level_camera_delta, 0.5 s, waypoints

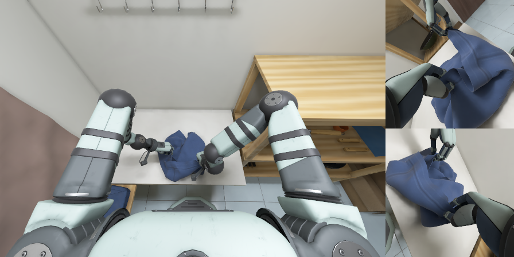R 45 656 213, 6 99 -14, -34 15 93, 0, tips 13 41 101, 18 53 106, 1 49 105, -10 43 102. L -139 684 282, 6 100 0, -97 6 -25, 0, tips 13 -44 99, 19 -51 105, 3 -47 104, -10 -44 102. Base. Head 0 56. Camera 776, 0 83 55, 100 0 0

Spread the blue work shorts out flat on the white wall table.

R500500500t506529480i499472486m503488494r500501500 L468470503499476505500t506476483i497526487m501511494r500501500
